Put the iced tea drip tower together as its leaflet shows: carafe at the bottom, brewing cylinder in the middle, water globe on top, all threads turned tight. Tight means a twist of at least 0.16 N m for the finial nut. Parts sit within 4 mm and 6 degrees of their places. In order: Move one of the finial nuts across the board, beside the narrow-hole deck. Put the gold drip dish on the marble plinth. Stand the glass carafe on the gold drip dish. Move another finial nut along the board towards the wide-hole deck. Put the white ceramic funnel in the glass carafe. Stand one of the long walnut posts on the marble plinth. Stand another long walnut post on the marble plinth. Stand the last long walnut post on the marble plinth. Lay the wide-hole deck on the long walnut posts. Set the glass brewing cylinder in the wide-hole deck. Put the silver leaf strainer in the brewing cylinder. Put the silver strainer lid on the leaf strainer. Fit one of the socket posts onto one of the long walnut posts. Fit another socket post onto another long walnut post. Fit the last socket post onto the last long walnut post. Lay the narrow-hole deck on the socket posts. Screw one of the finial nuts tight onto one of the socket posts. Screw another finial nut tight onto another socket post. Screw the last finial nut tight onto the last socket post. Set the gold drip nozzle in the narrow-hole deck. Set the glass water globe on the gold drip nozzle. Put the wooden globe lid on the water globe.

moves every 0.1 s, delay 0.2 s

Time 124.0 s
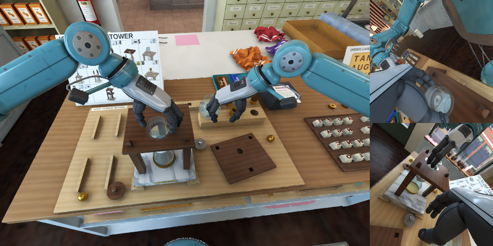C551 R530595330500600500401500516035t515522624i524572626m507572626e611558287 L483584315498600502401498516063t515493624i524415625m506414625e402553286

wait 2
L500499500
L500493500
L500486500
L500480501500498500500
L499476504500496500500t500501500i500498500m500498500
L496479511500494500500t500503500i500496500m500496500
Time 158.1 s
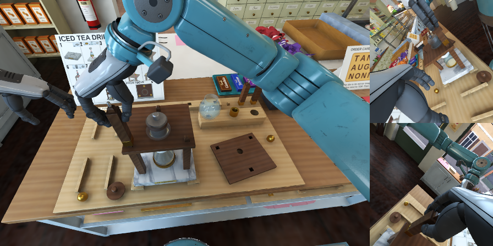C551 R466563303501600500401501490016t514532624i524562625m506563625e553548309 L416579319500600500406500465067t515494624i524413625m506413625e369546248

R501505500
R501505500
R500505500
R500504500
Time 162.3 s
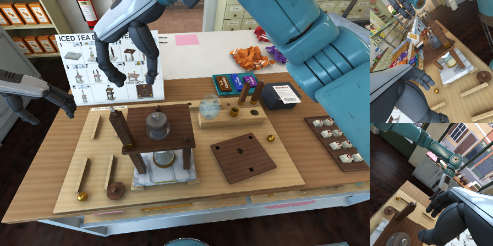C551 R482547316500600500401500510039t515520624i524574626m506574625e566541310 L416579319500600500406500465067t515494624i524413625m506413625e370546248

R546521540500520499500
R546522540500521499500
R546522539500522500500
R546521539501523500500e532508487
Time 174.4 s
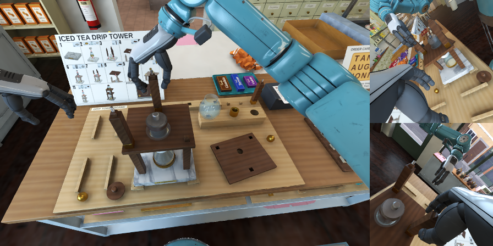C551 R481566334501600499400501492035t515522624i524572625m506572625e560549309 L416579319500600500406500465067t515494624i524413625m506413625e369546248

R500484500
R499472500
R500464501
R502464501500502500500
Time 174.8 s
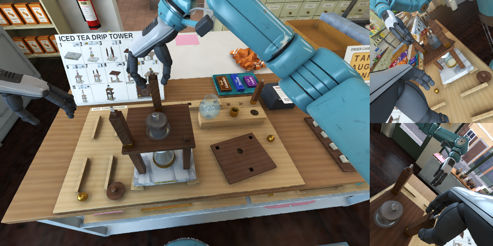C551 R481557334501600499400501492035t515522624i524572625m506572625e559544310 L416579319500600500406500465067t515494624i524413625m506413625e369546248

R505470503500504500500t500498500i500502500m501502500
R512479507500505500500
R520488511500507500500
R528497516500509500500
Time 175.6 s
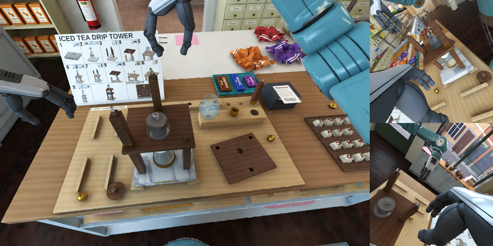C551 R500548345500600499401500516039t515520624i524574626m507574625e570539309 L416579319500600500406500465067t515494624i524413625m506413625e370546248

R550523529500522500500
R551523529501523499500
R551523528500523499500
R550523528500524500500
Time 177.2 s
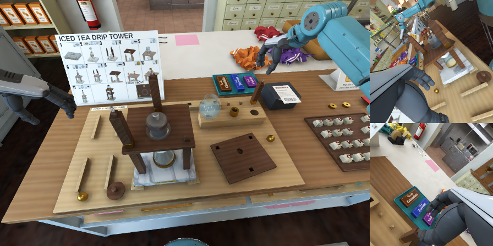C551 R580591389499600499484501599039t515520624i524574626m507574625e600554297 L416579319500600500406500465067t515494624i524413625m506413625e369546248

R503534502501503500500
R500528501
R500519501
R499509500
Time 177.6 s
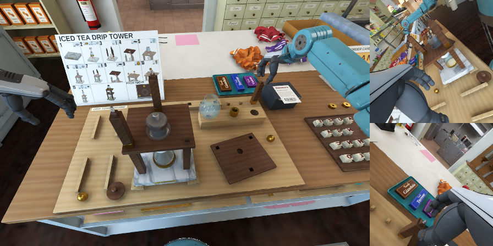C551 R582605391499600500490500599039t515520624i524574626m507574625e598559296 L416579319500600500406500465067t515494624i524413625m506413625e369546248

R499503500
hold
R500500500
R500501500
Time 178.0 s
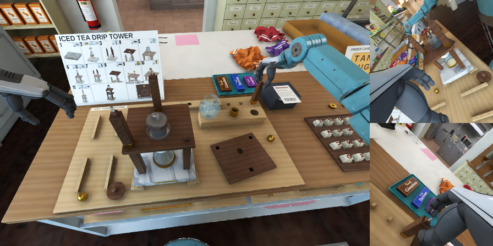C551 R582606391500600500490500599039t515520624i524574626m507574625e598560296 L416579319500600500406500465067t515494624i524413625m506413625e369546248

R500504500
R500509500
R500512500
R500513500
R500512500
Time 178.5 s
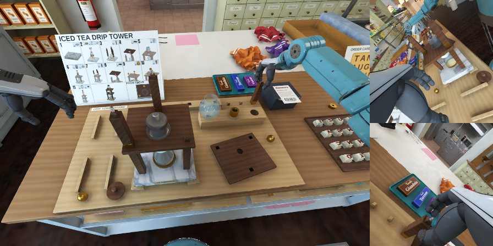C551 R582609391499600500490500599039t515520624i524574626m507574625e597562296 L416579319500600500406500465067t515494624i524413625m506413625e370546248

R500509500t500503500i500496500m500497500
R500506499t500509500i500490500m500492500
R500503500500499500500t500512500i500487500m500489500
R500501500t500511500i499489500m500488500
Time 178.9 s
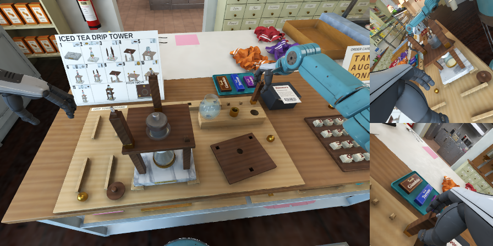C551 R582614391499600500490500599032t515523624i524570626m507571625e596563296 L416579319500600500406500465067t515494624i524413625m506413625e369546248

Rt500503500m500495500
Rt501500500i499497499m499500500
Rt502511497i499494498m499497498
Rt503522492i498490496m499492496
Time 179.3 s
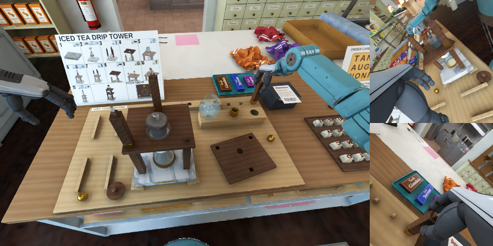C551 R582614391499600500489500599019t514528625i524562626m507563626e596563296 L416579319500600500406500465067t515494624i524413625m506413625e370546248

Rt503527490i498487495m500489495
R500498500t503525491
R500493500i498485495m499488495
R500487500
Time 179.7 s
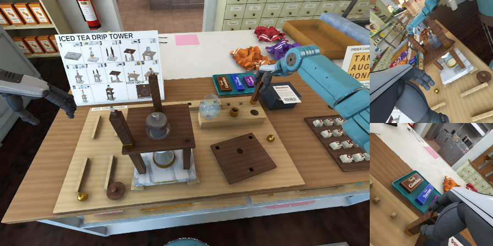C551 R582614391500600500489500599016t515531624i524562626m507562625e596563296 L416579319500600500406500465067t515494624i524413625m506413625e369546248

R500484500t503525490
R499482499
R496477496500497500500
R493472492500493500500e511489497
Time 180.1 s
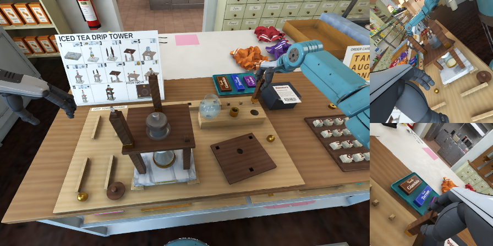C551 R582609391500600500489500599016t515531624i524561626m506562625e598561296 L416579319500600500406500465067t515494624i524413625m506413625e369546248

R487471487500491500500e514489495
R482472481500489500500
R476473475499487500500
R471472469499484500500
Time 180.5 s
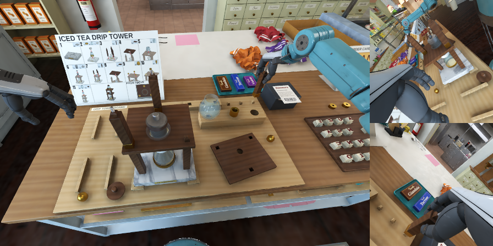C551 R578597386500600500479500598016t515531624i524561626m506562625e603557293 L416579319500600500406500465067t515494624i524413625m506413625e369546248

R465472464499481500500
R462473460499479501500
R460473459499478501500
R460474458499476501500
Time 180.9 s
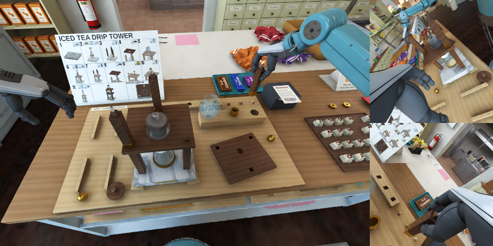C551 R565585373501600500455500589016t515531624i524561626m506562625e609555290 L416579319500600500406500465067t515494624i524413625m506413625e369546248

R459474458499475500500
R459475458499475500500t502525491
R459474458499475501500e493492508
R459474457499475501500e490491510
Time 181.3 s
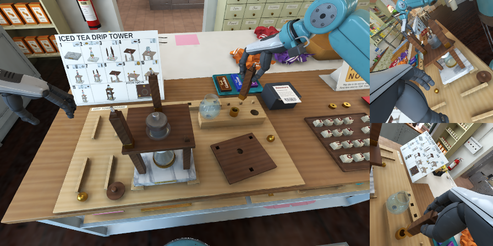C551 R545573353501600500424500565016t515531624i524561626m506562625e609554290 L416579319500600500406500465067t515494624i524413625m506413625e369546248

R459474457499475501500
R459474458499475500500
R458474458499476500500
R458475458499478501500
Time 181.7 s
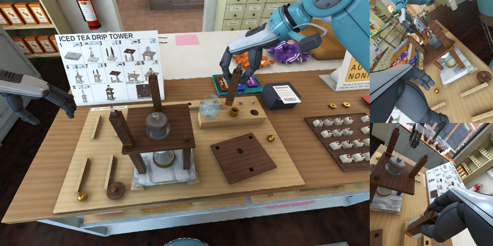C551 R528562335501600500406501534016t514530624i524561626m506562625e603550296 L416579319500600500406500465067t515494624i524413625m506413625e369546248

R460478459499480501500
R463483461500482500500
R468491467500486500500
R473498473499489501500
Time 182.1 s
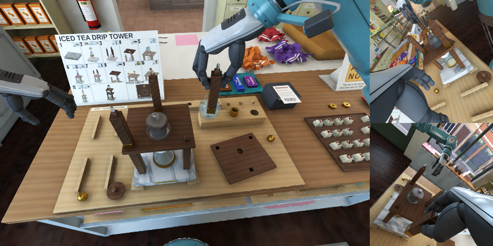C551 R513554319500600500400500508016t514530624i524561626m506562625e591546303 L416579319500600500406500465067t515494624i524413625m506413625e370546248

R481506481499492501500
R488512487500494500500
R494515493500496500500
R498514498
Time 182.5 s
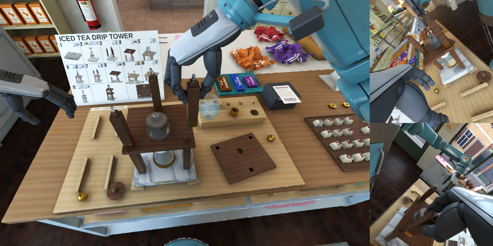C551 R502555308501600500400501491016t514530624i524561626m506562625e584547305 L416579319500600500406500465067t515494624i524413625m506413625e370546248

R500509500
hold
hold
R500500500
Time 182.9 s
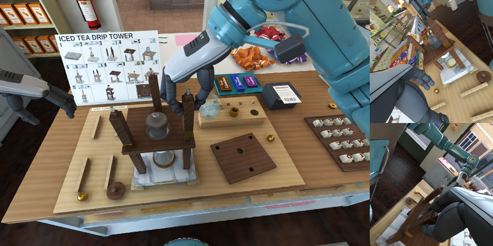C551 R502559307500600500401500490016t514530624i524561626m506562625e584550305 L416579319500600500406500465067t515494624i524413625m506413625e369546248

R500501500
R500503500499502501500
R500503500
R500503500
R499503500
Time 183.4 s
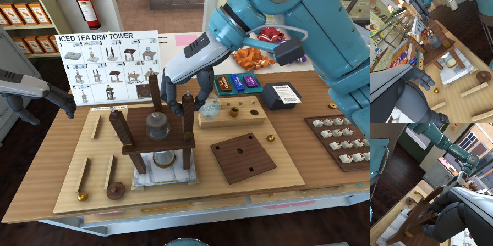C551 R502560307499600499400499492016t514530624i524561626m506562625e585551305 L416579319500600500406500465067t515494624i524413625m506413625e369546248

R500503500
R500503500
R500503500
R500503500
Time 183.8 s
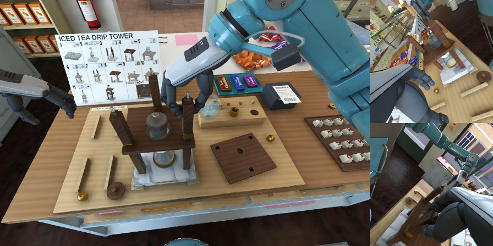C551 R502561307499600499400499492016t514530624i524561626m506562625e585552304 L416579319500600500406500465067t515494624i524413625m506413625e370546248

R500503500
R500503500
R500504500
R500505500
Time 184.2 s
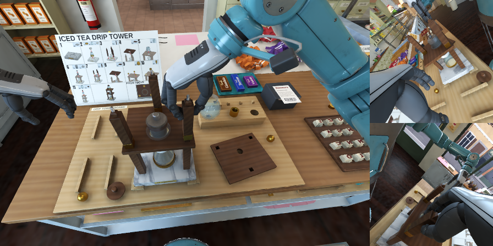C551 R502563307499600499400499492016t514530624i524561626m506562625e585553304 L416579319500600500406500465067t515494624i524413625m506413625e369546248

R500505500
R500505500
R500506500
R500506500
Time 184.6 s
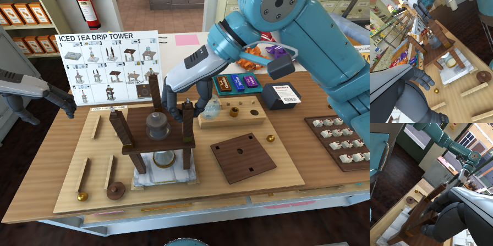C551 R502565307499600499400499492016t514530624i524561626m506562625e586554304 L416579319500600500406500465067t515494624i524413625m506413625e369546248

R500504500
R500503500
R500503500
R501503500i497485494
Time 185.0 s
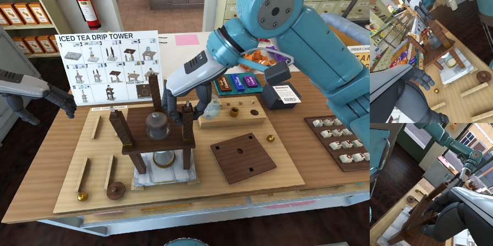C551 R501566307499600499400499492016t514530624i524561626m506562625e586555303 L416579319500600500406500465067t515494624i524413625m506413625e370546248

R501504500
R500500500
hold
hold
hold
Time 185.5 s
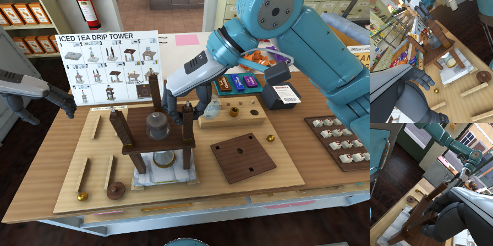C551 R502566307499600499400499492016t514530624i524561626m506562625e586555303 L416579319500600500406500465067t515494624i524413625m506413625e370546248

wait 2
Rt502514496i498492498m500494498
Rt500501500i500499500m500499500
Rt500499500i500501500m500501500
Rt500499500i500501500m500501500
Rt500499500i500502500m500502500
Rt500498500i500502500m500503500
Rt501492499i500510499m500508499
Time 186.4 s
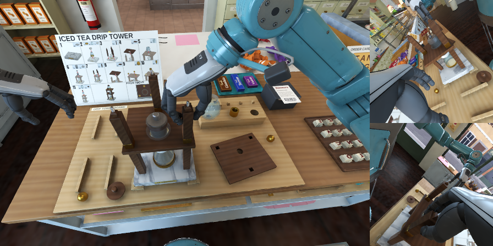C551 R502566307499600499400499492021t514528624i524563626m506564625e586555303 L416579319500600500406500465067t515494624i524413625m506413625e370546248

Rt501494500i500508499m500507500
hold
hold
hold
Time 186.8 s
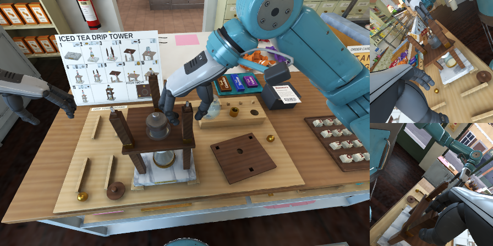C551 R502566307499600499400499492035t514521624i524572625m506572625e586555303 L416579319500600500406500465067t515494624i524413625m506413625e369546248

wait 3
R500496500
R500489500
R500479500
R500467500
R501462500
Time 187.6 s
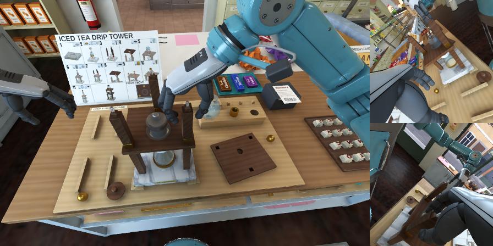C551 R502563307499600499400499492035t514521624i524572625m506572625e585552304 L416579319500600500406500465067t515494624i524413625m506413625e369546248

R503465501500501500500
R507472504500502500500
R514480508500502500500
R524489513500502500500
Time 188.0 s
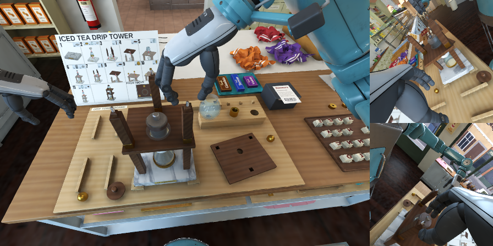C551 R503547308499600499400499493035t514521624i524572625m506572625e583543306 L416579319500600500406500465067t515494624i524413625m506413625e370546248

R533498518501503500500
R541506522501505500500
R547513526500506500500
R549519527500506499500
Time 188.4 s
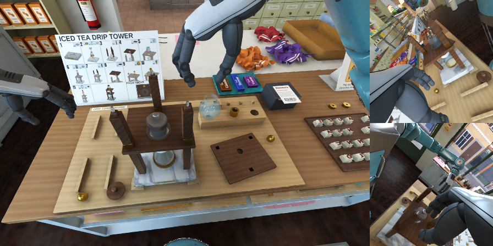C551 R514545314499600500400499497035t514521624i524572625m506572625e592544302 L416579319500600500406500465067t515494624i524413625m506413625e370546248

R546522525500506499500
R539524521500506499500
R532526517501505499500
R526528514501504499500
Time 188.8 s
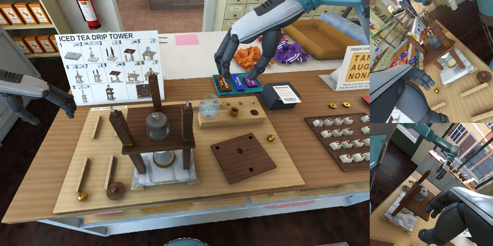C551 R534553325499600499400499506035t514521624i524572625m506572625e605550294 L416579319500600500406500465067t515494624i524413625m506413625e369546248

R521529511500504500500
R516532509500504500500e514510484
R512536507501504499500
R508535504500503499500
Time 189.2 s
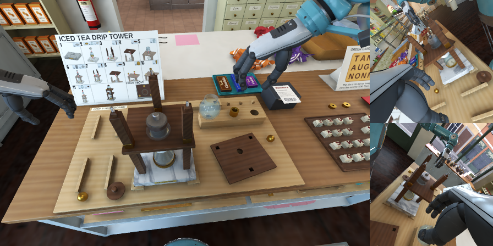C551 R545565330499600500401499512035t514521624i524572625m506572625e612555287 L416579319500600500406500465067t515494624i524413625m506413625e369546248

R505527502500502500500
R502517501
hold
R500502500
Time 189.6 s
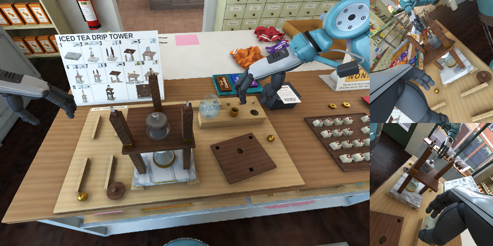C551 R548578332500600500401500516035t514521624i524572625m506572625e615559282 L416579319500600500406500465067t515494624i524413625m506413625e369546248

hold
hold
R500498500 L500498500
R500492499e498496500 L500493500e502500500
R500485499e496491499 L500485499e504497501
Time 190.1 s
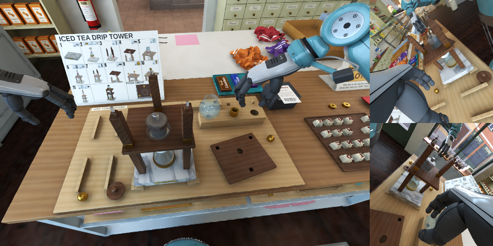C551 R548579332500600500401500516035t514521624i524572625m506572625e615559282 L416579319500600500406500465067t515494624i524413625m506413625e370546248

R500479499e494486498 L500478499501500500500e505493501
R499474499501500500500e493482499 L500474499e506489502
R500474500e494480499 L500474500e506486502
R500475500e495480499 L500476500e505485502
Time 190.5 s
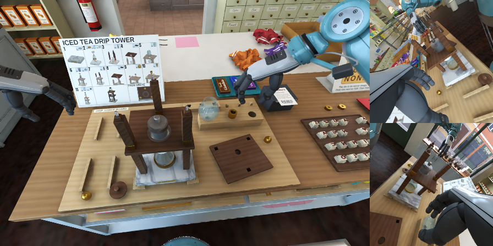C551 R547578335500600501401499516035t514521624i524572625m506572625e612562285 L415578322500600501406500465067t515494624i524413625m506413625e371552252

R500479500e495481499 L501478501e505486502
R500481500e495482498 L500480500e505486502
R500480500e495481498 L500480500e505485501
R500478500e495480499 L500479500e505484502
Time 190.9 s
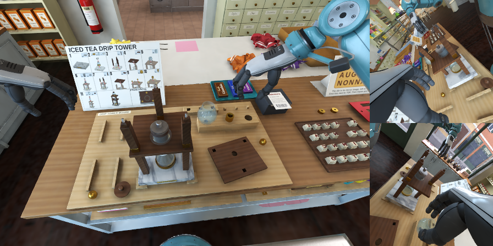C551 R547577338500600501401499516035t514521624i524572625m506572625e610562287 L415577325500600501406500465067t515494624i524413625m506413625e373553255

R500479500e495481499 L500480501e506485502
R500481501e495481499 L500481501e506486502
R500485501499500500500e496483498 L500485500e506488501
R500492501e496489498 L500491500499500500500e506494501
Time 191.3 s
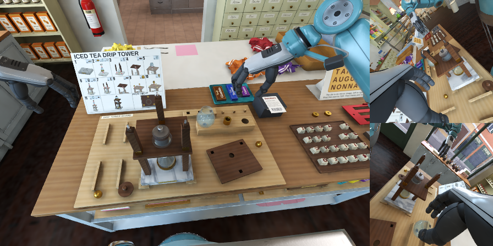C551 R547578341500600501401499516035t514521624i524572625m506572625e608563289 L415578328500600501406500465067t515494624i524413625m506413625e375556259

Re497497499 Le504500502
L500500501
hold
hold
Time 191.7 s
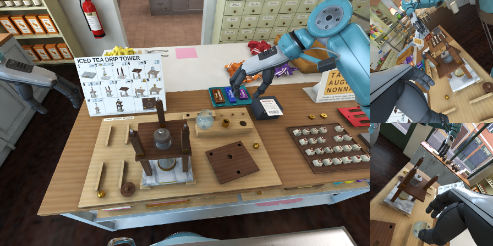C551 R547580342500600500401500516035t514521624i524572625m506572625e607565290 L415580329500600500406500465067t515494624i524413625m506413625e377559260

hold
R501507497500496500500t501495500i500505500m500505500
R502515495500492500500t501490500i500511500m500511500
R503525492500485500500t500485500i500515500m500515500
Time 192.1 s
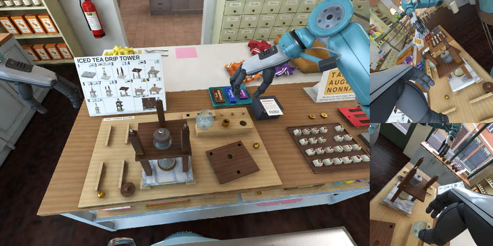C551 R547581342500600500401500514038t515520624i524573625m506573625e607565290 L415580329500600500406500465067t515494624i524413625m506413625e377559261

R504532489500479500500t500483500i500517500m500517500
R505537488500474500500t500482500i499516500m500517500
R505538488500470500500t500486500m500513500
R504538488500469500500i500506501
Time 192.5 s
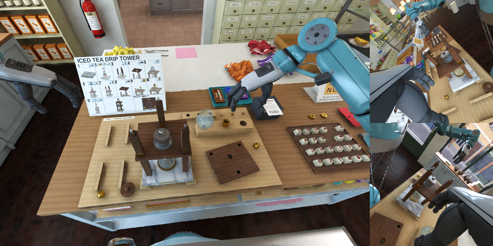C551 R549596337500600500402500479083t515498625i524596625m506596626e606570288 L415580329500600500406500465067t515494624i524413625m506413625e377559260

R504536488500469500500i500504500
R504535489500469500500
R504534489500469500500e491499508
R504533489500468500500e494492510
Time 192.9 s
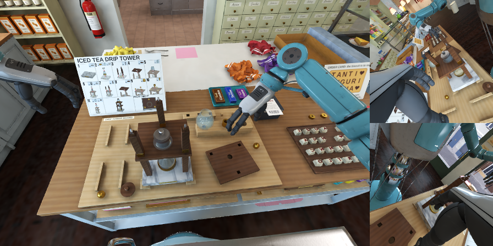C551 R551612332499600500422499438092t515493624i523598627m506601625e601574289 L415580329500600500406500465067t515494624i524413625m506413625e377559260

R505533490500469500500e493492510
R504534490500469500500e489497509
R504534490500469500500e487500509
R503535490500469500500e486501508
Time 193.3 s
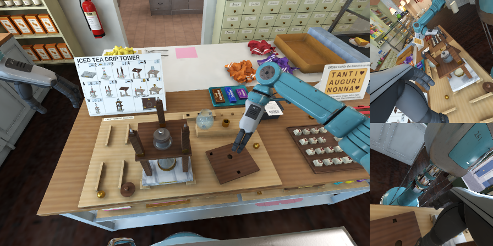C551 R552625328499600499453499412091t515493624i523597627m506601625e597572293 L415580329500600500406500465067t515494624i524413625m506413625e377559260

R503536490501469500500
R504539491501469500500
R503541491500469500500
R502540492500472500500
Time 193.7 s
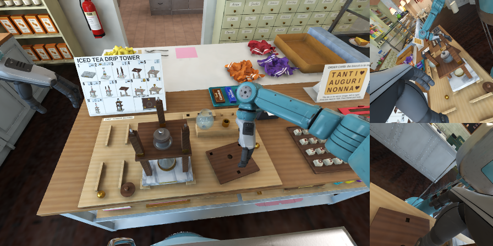C551 R554643323499600499503499400091t515493624i523597627m506601625e591574296 L415580329500600500406500465067t515494624i524413625m506413625e377559261

R502537495500477500500
R501529497500486500500
R500520499
R500510500501499499500
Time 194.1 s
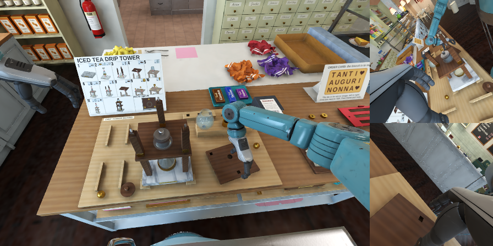C551 R555657321500600498531498405091t515493624i523597627m506601625e583580296 L415580329500600500406500465067t515494624i524413625m506413625e377559260

hold
R500500500
hold
hold
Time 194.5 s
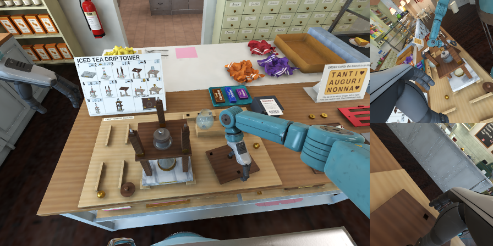C551 R555659321501600499532498405091t515493624i523597627m506601625e581581295 L415580329500600500406500465067t515494624i524413625m506413625e377559261

R500502500
R499503500499500500500
R499504500
R499505500
R500505500
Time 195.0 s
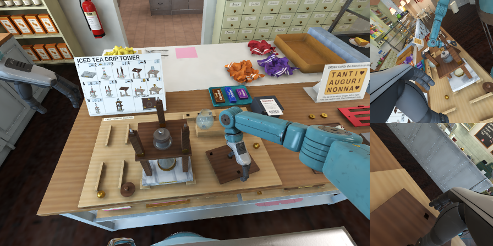C551 R555660321501600498532498405091t515493624i523597627m506601625e580581296 L415580329500600500406500465067t515494624i524413625m506413625e377559260

R500505500
R500505500
R500506500
R500506500
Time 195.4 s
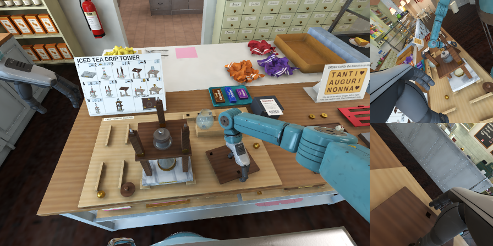C551 R555662321501600498532498405091t515493624i523597627m506601625e579582295 L415580329500600500406500465067t515494624i524413625m506413625e377559260

R500505500
R500504500
R500503500
R500502500
